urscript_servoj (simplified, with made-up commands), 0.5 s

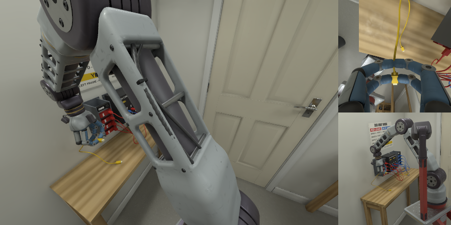R joints -16 28 97 -5 65 66, 788 125 1029, -13 -13 -98, 68 -74 1, 0, tips 18 -7 130, 18 5 130, -18 13 130, -18 -13 130. Torso joints 419. Base. Camera 277 132 1414, 65 -56 -51, -65 -76 0
servoj([-0.2810, 0.4808, 1.6910, -0.0947, 1.1306, 1.1546])
rq_move(255)
set_thumb([0.018, -0.007, 0.130])
set_index([0.018, 0.005, 0.130])
set_middle([-0.018, 0.013, 0.130])
set_ring([-0.018, -0.013, 0.130])
set_torso([0.419])
set_base([0.000, 0.000, 0.0000])

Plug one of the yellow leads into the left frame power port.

servoj([-0.3255, 0.3426, 1.5707, -0.2188, 1.4025, 0.7202])
set_thumb([0.018, 0.009, 0.117])
set_index([0.018, -0.020, 0.108])
set_middle([-0.018, -0.012, 0.111])
set_ring([-0.018, 0.012, 0.111])
set_base([0.000, 0.000, -0.0001])
